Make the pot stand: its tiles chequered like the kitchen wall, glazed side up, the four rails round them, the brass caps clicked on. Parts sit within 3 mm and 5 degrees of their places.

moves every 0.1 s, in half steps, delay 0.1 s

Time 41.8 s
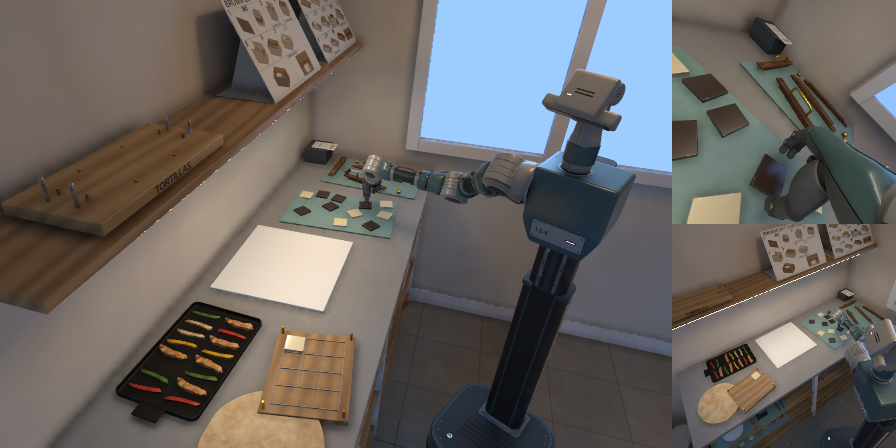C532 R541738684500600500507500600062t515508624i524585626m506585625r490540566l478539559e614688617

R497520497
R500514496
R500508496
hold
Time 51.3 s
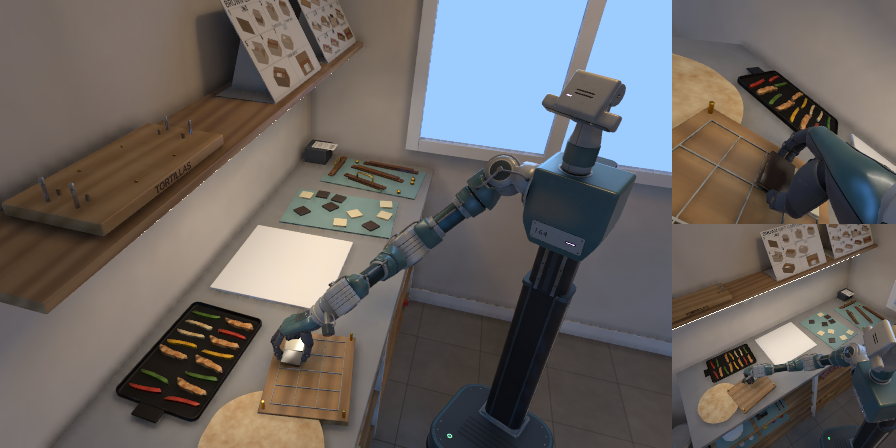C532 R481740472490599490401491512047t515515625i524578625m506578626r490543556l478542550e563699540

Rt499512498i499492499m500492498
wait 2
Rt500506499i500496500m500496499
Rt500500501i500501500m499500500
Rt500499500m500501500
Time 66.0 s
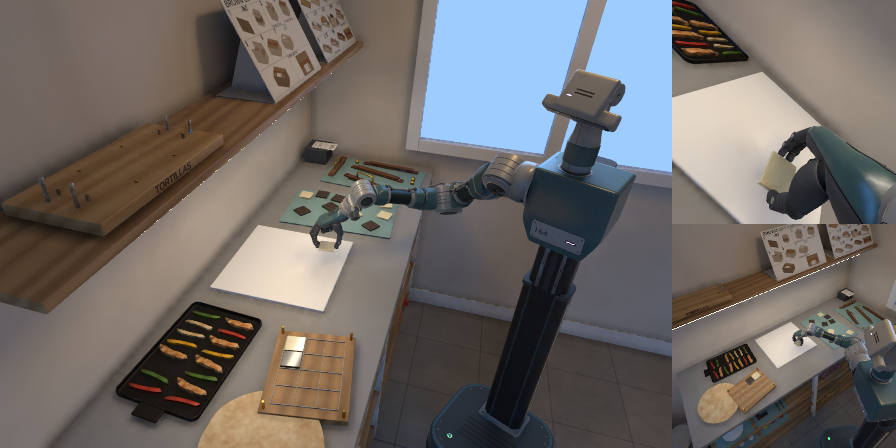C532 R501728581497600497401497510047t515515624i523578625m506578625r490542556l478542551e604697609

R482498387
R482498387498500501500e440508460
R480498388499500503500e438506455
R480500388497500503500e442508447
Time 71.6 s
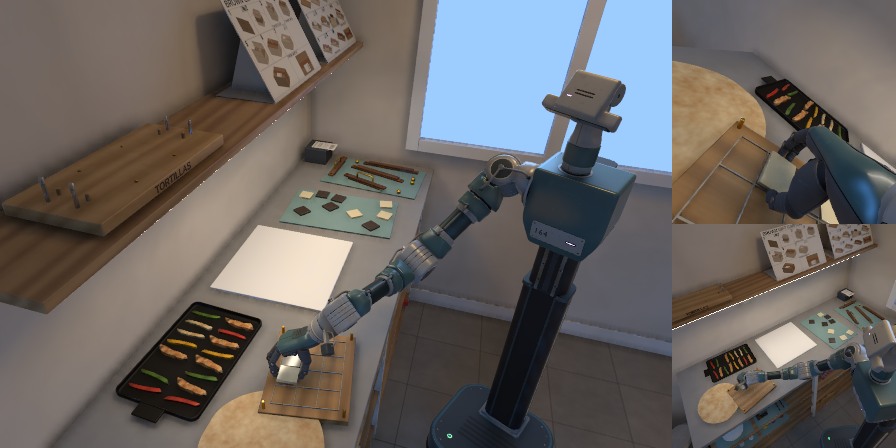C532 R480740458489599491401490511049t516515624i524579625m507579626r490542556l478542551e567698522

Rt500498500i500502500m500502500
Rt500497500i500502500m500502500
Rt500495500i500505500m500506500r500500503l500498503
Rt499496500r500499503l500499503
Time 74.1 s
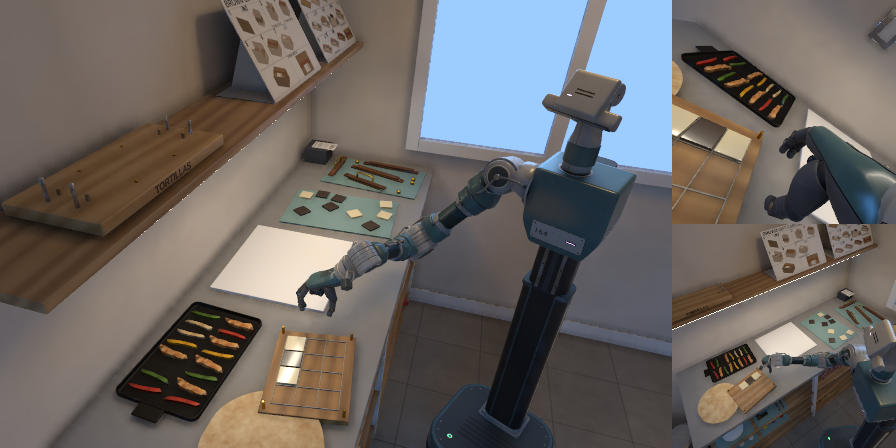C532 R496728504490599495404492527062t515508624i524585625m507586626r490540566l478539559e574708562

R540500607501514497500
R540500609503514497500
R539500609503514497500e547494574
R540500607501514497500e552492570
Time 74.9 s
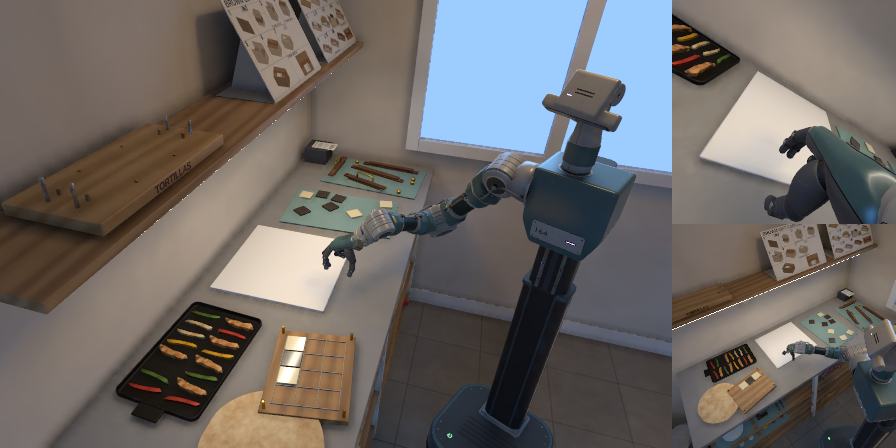C532 R512728551493600497412495547062t515508624i524585625m507586626r490540566l478539559e597707593

R540500607503514497500
R538500608501514497500
R538500608501516497500e566484533
R540500607501516497500e562482530
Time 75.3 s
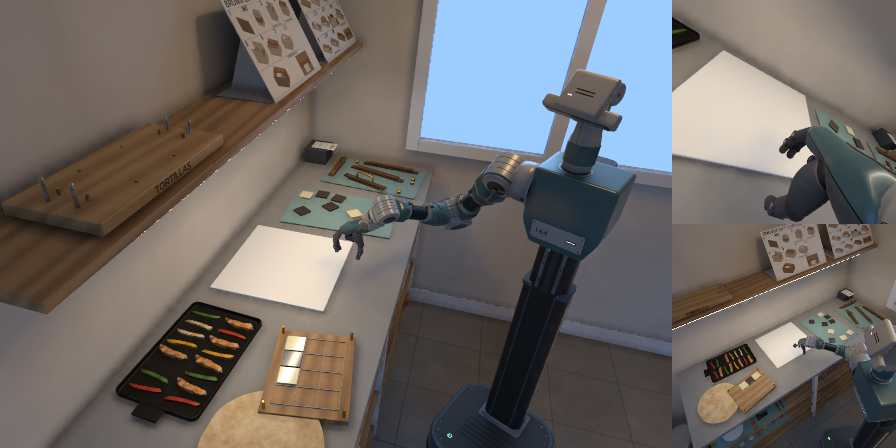C532 R520728574495600499417497555062t515508624i524585625m507586626r490540566l478539559e612705601

R539500605501514497500e560484525
R539500605501512497500e558484519
R539500605501512497500e555482516
R539500605501514497500e550480513
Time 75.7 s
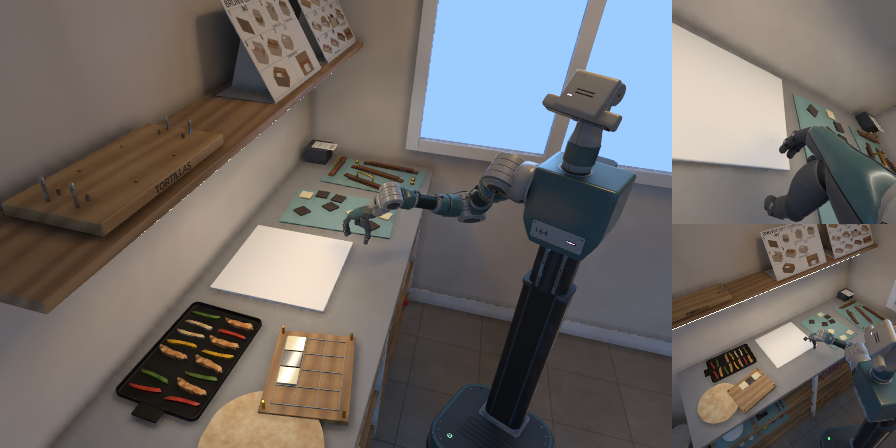C532 R529728600497600499423498564062t515508624i524585625m507586626r490540566l478539559e626702607

R539500605501514497500e543480514
R537502606501512497500e539480513
R535506600502512499500e534482511
R533510590502510499500
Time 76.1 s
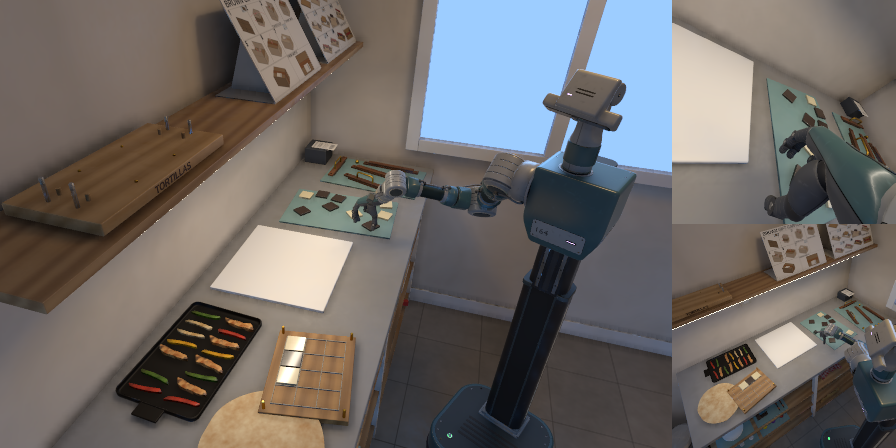C532 R536728620499600499429500570062t515508624i524585625m507586626r490540566l478539559e636697610

R529518577501508497500
R523522562502506499500
R517524545500506500500
R514524531
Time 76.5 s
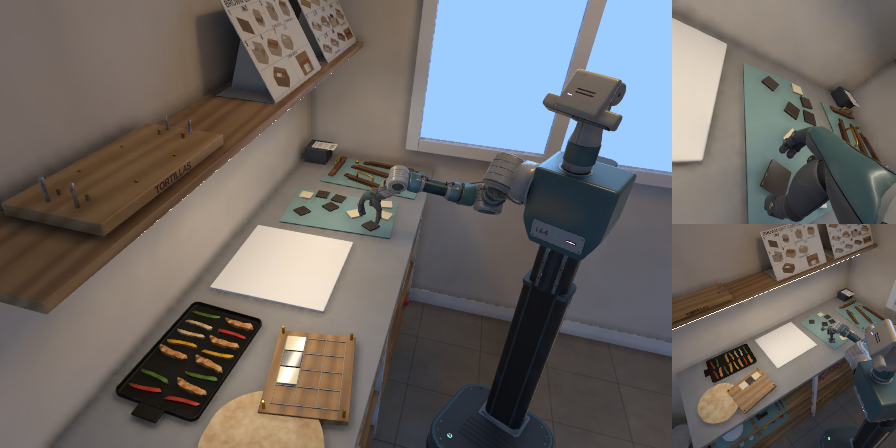C532 R542732639500600500434500575062t515508624i524585625m507586626r490540566l478539559e641695611

R508522521502504499500
R504520511
R503514503
R501510497
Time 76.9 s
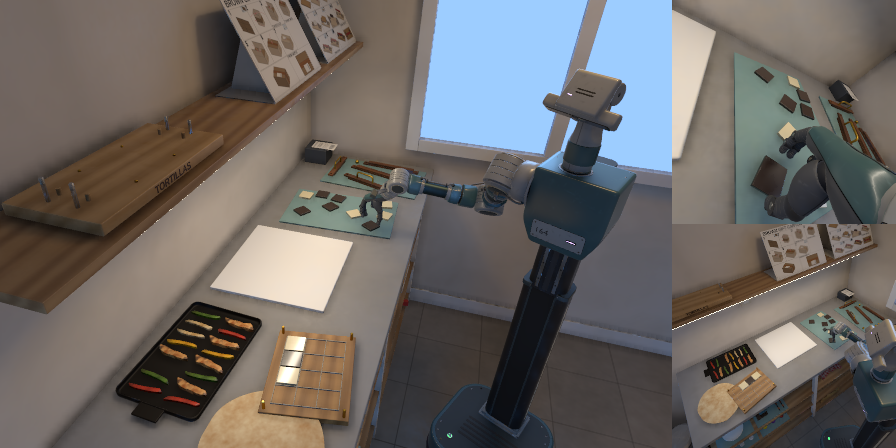C532 R543736644500600500436500577062t515508624i524585625m507586626r490540566l478539559e642696610

hold
R500504496
hold
hold
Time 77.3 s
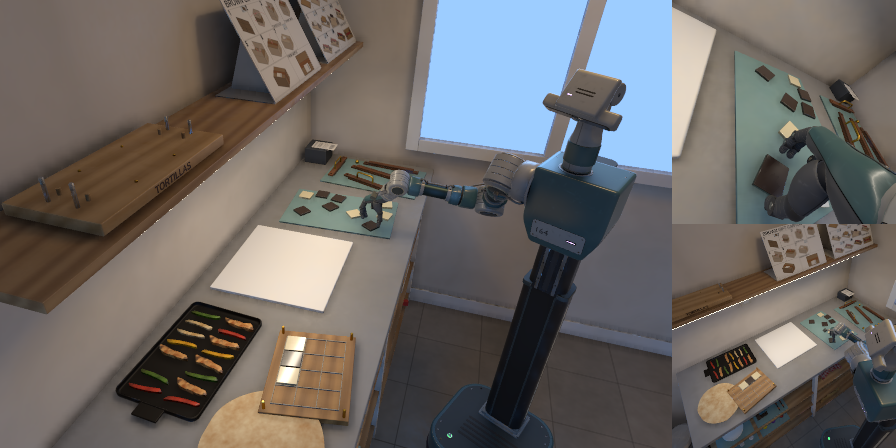C532 R544738644500600500436500577062t515508624i524585625m507586626r490540566l478539559e642696610

R499498498
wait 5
R500500494
hold
hold
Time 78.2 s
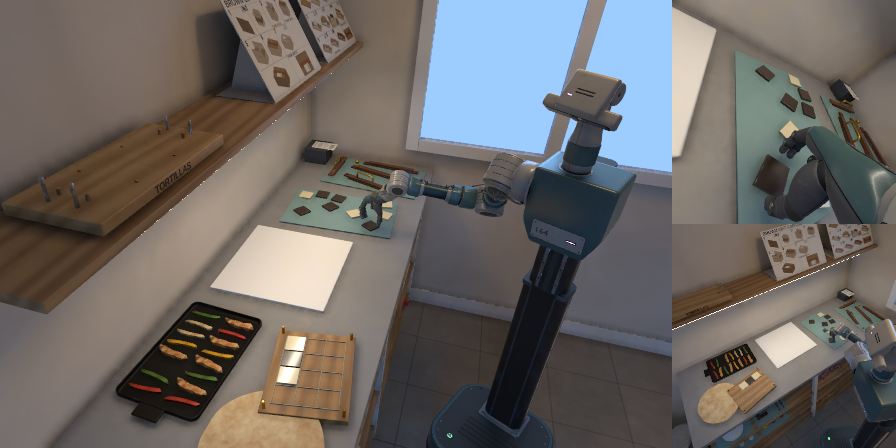C532 R543738643500600500436500577062t515508624i524585625m507586626r490540566l478539559e642696610

hold
R499508498500498500500
R500518500
R500522500
R500522500
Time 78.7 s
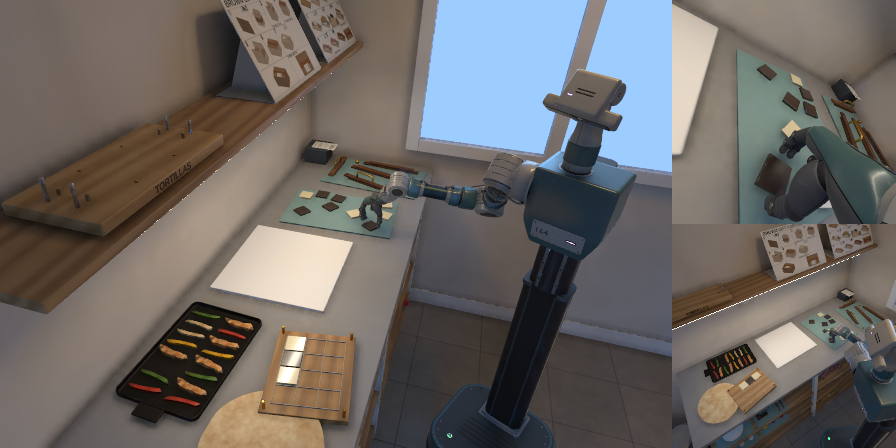C532 R543739643500600500435500576062t515508624i524585625m507586626r490540566l478539559e642697609

R501516497
R501510497
R500506496
hold
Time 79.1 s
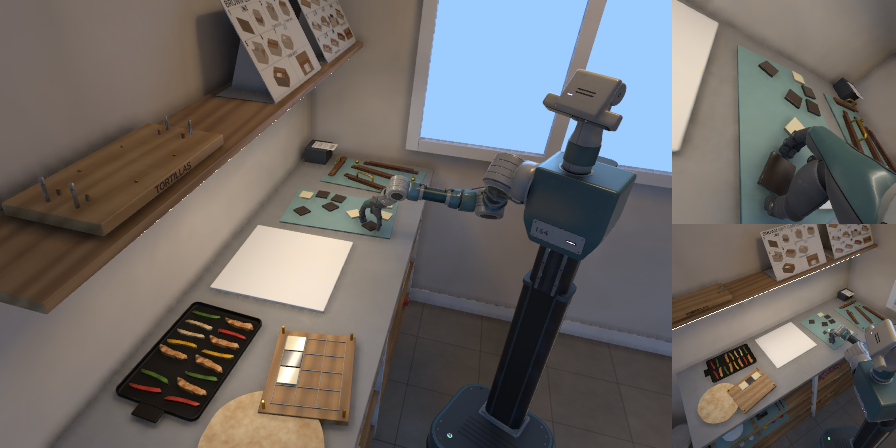C532 R543743644500600500435499576062t515508624i524585625m507585625r490540566l478539559e642698608

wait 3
R501502497t500502500i500498500m500498500
R501498497t500505500i500495500m500495500
Rt500505500
Rt500505500i500495500m500495500
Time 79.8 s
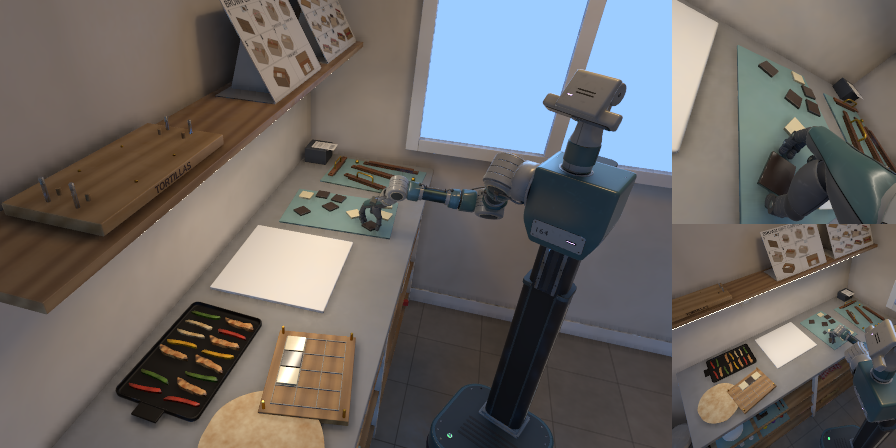C532 R543743644500600500435500576056t515511624i524582625m507583625r490540566l478539559e642698608

Rt500504500i500495500m500495500
Rt500504500i500495500m500495500
Rt500499500i499500500m500495500
Rt500504500i499499500m500499500
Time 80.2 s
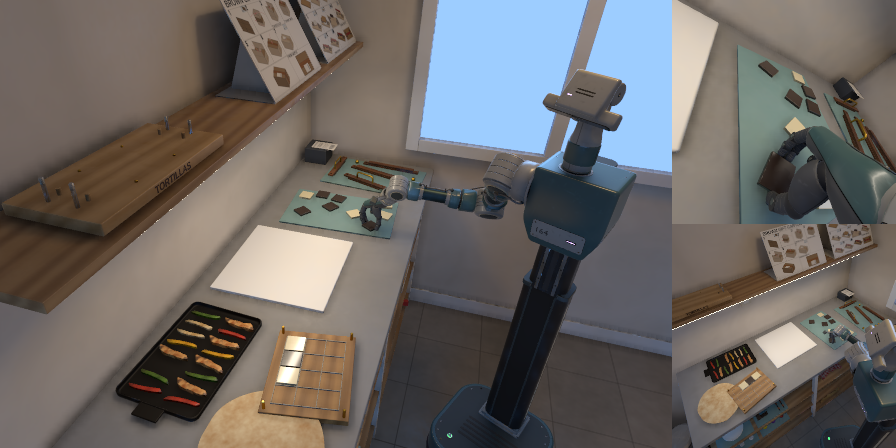C532 R543743644500600500435500576049t515513624i524578626m507578625r490540566l478539559e642698608

R500500496t500510499i499496499m500498499r500500498l501501499
R500498496t501515498i500493499m500496499r500500497l501501497
R500488494r500500497
R497472491t501514498i500492499m499493499r500500497l500500498
R492456479500498500500t501513498i499492499r500500497l500500498
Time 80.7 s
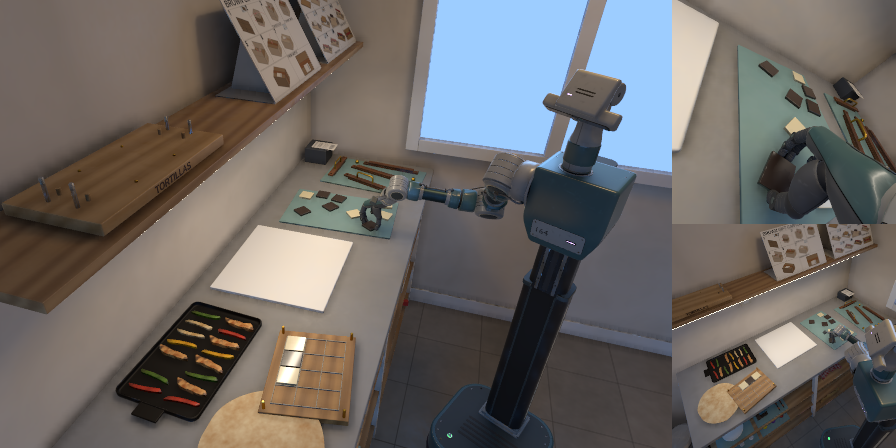C532 R543743644500600500435500576048t515515624i524578625m507578625r490540563l479540556e642698608

R490446467500496500500r500500497l500500498
R483444442501492502500e488488513
R474450418501490502500r500501497l500501498e480496510
R468466403501490502500e468508501
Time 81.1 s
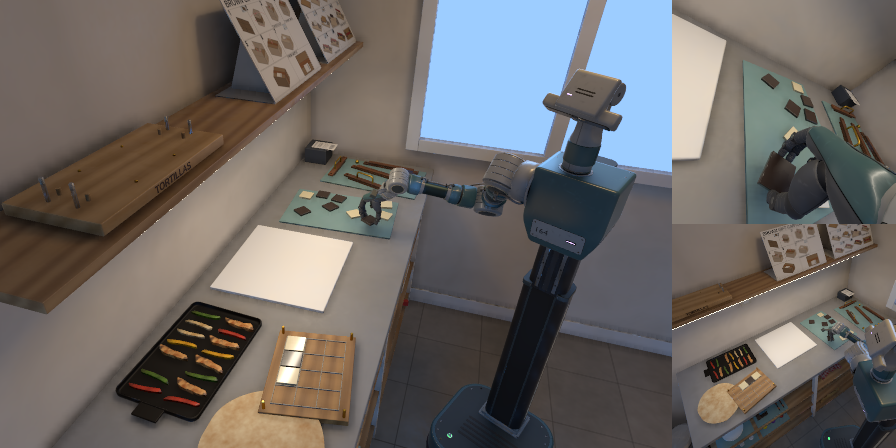C532 R541732637499600500433499574047t515515624i524577625m506578625r490540560l479540554e641696610

R465484395500490500500e462516495
R465494394498490501500r500501498l500501498e458518490
R465496394499490503500e455520489
R465498394501490502500e450520487
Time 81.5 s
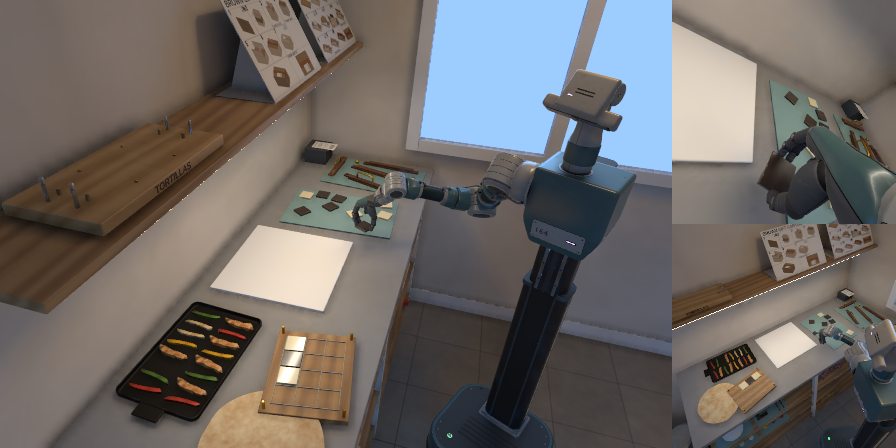C532 R534728615498600500427499569047t515515624i524577625m506577625r490541557l478541552e634698609

R465500394501488502500r499501499e446518486
R465498394499488503500e443516485
R467498393499488503500e440516482
R467498393499488503500e434516478
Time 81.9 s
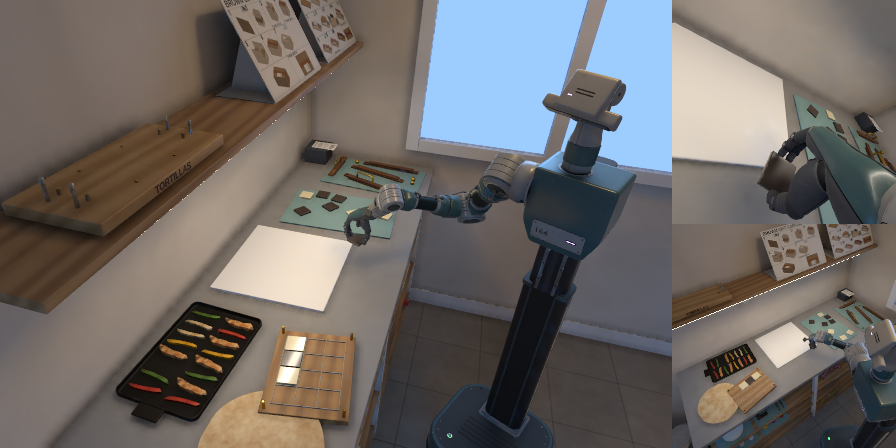C532 R528728596497600500423497563047t515515624i524577625m506577625r490542556l478542551e624702606

R465498394498488501500e433516474
R465500394498486501500e431512470
R467500395499486503500e432510467
R469498394499488503500e431510464
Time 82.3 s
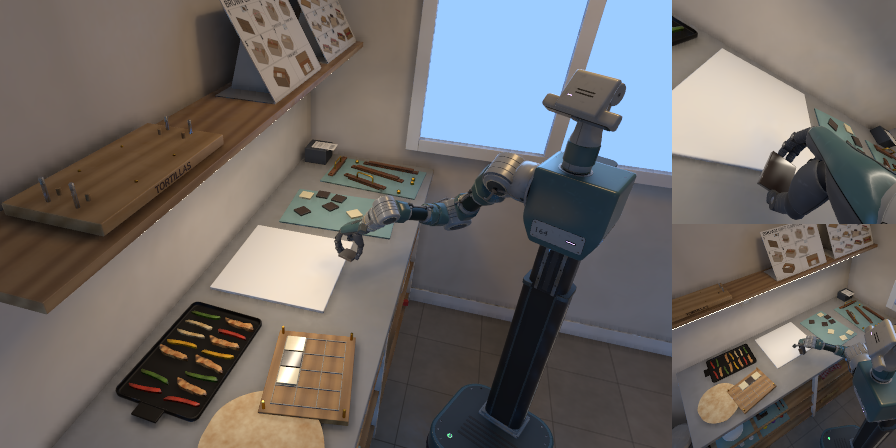C532 R519728570495600499417497555047t515515624i524577625m506577625r490543556l478542551e609706600

R467498395499488503500e431508457
R467498395499486503500
R467498395499486503500
R467498395499488503500
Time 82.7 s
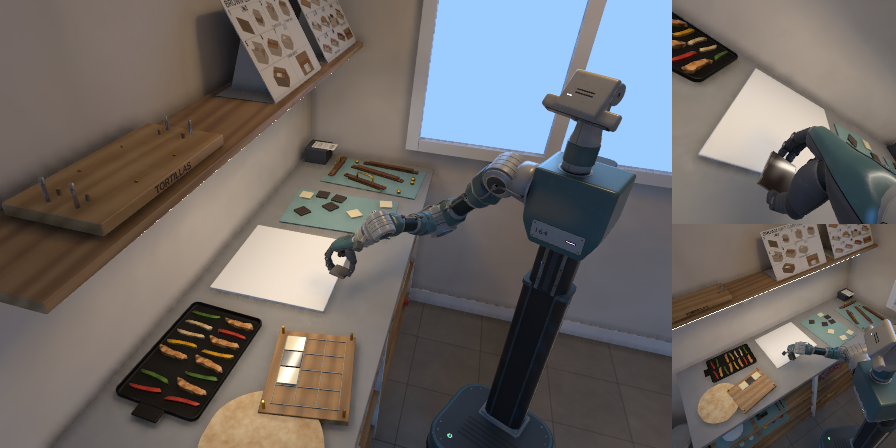C532 R512728548494600498412495547047t515515624i524577625m506577625r490543556l478542551e595707591

R467498395499488503500
R468498397497486503500
R470498396497486503500e452498433
R470496396499488503500e453496430
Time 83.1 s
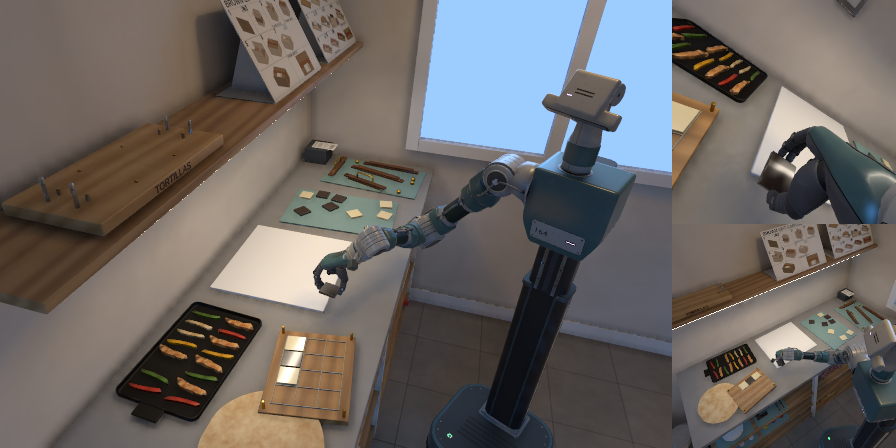C532 R504728525493600497408494539047t515515624i524577625m506577625r490543556l478542551e583709577

R470496396499488503500e457494424
R470498396497488503500
R470496396497488503500
R468496397499488503500
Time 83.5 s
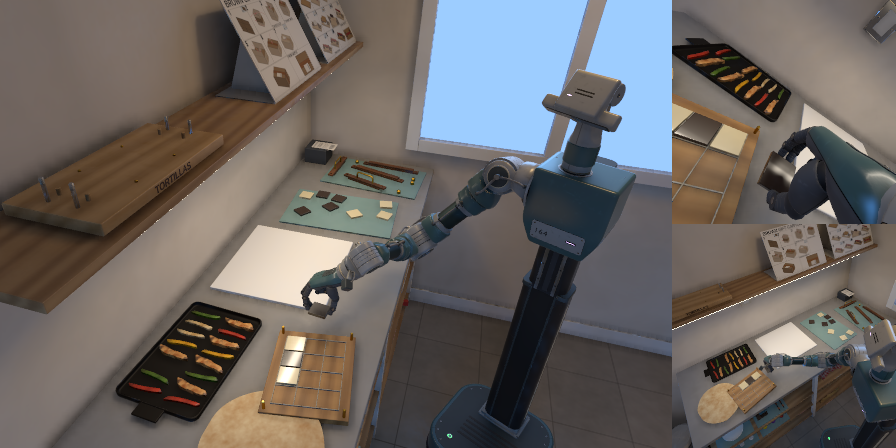C532 R497728503492600496405493531047t515515624i524577625m506577625r490543556l478542551e574708560

R468496397499488503500
R470498396497488503500
R470498396497488503500
R470498396499490503500
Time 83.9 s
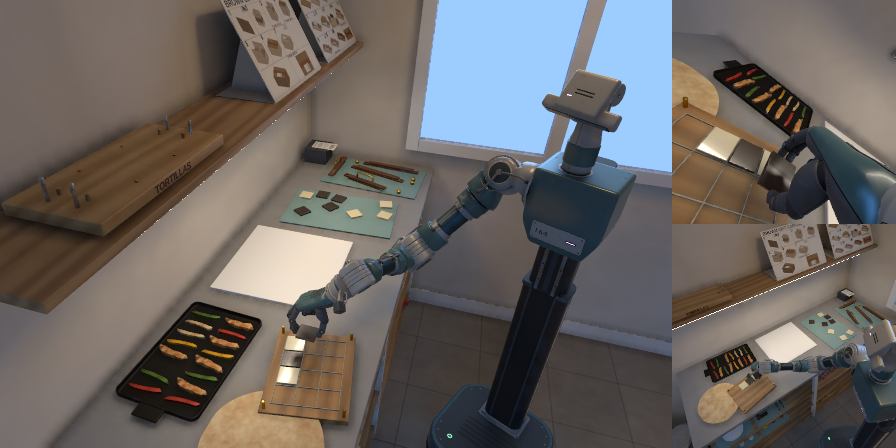C532 R491728483491599495403492524047t515515624i524577625m506577625r490543556l478542551e568704541

R469498399499490503500
R471502406497490503500
R476506417497492503500
R481512432498494501500
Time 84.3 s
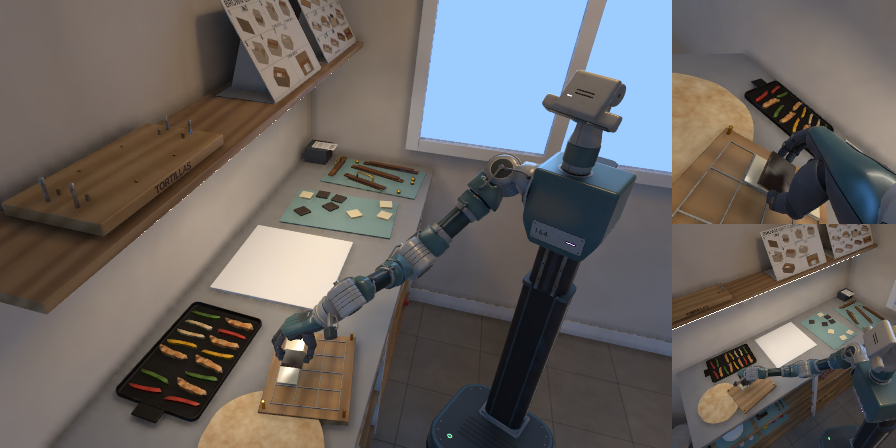C532 R483728458490599493401491515047t515515624i524577625m506577625r490543556l478542551e565696522

R486516445498494501500
R492520460
R494520472499498503500
R497518482
